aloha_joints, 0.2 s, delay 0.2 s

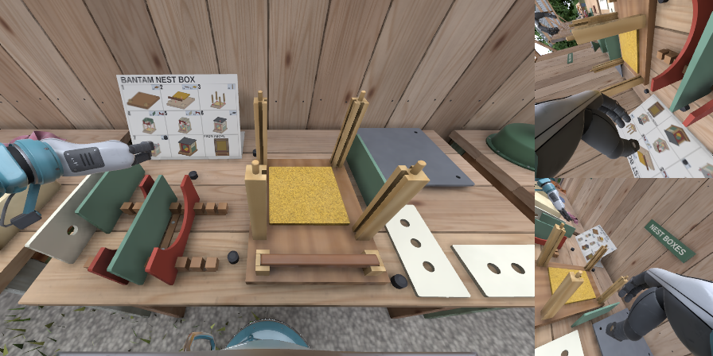R joints 122 99 -68 114 119 -82 -10, 356 -401 371, 20 14 -97, 80 55 25, 51, tips 15 14 124, 24 79 126, 6 80 125. L joints 68 96 -61 141 52 -27 -31, 470 301 235, 86 21 -47, -22 98 3, 33, tips 15 -23 125, 24 -71 126, 6 -71 125. Torso joints 291. Base. Head 0 48. Camera 153 0 494, 67 0 -74, 0 -100 0
[1.189, 1.672, -1.061, 2.455, 0.912, -0.473, -0.534, 0.35, 0.015, -0.023, 0.125, 0.024, -0.071, 0.126, 0.006, -0.071, 0.125, 2.125, 1.736, -1.194, 1.986, 2.072, -1.432, -0.181, 0.53, 0.015, 0.014, 0.124, 0.024, 0.079, 0.126, 0.006, 0.080, 0.125, 0.291, 0.000, 0.000, 0.000, 0.001, 0.838]

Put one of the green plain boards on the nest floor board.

[1.208, 1.655, -0.901, 2.359, 1.630, -0.715, -0.950, 0.35, 0.015, -0.022, 0.124, 0.024, -0.071, 0.125, 0.006, -0.071, 0.126, 2.125, 1.735, -1.194, 1.986, 2.072, -1.432, -0.181, 0.54, 0.015, 0.013, 0.124, 0.024, 0.080, 0.126, 0.006, 0.079, 0.126, 0.291, 0.000, 0.000, 0.000, 0.000, 0.838]
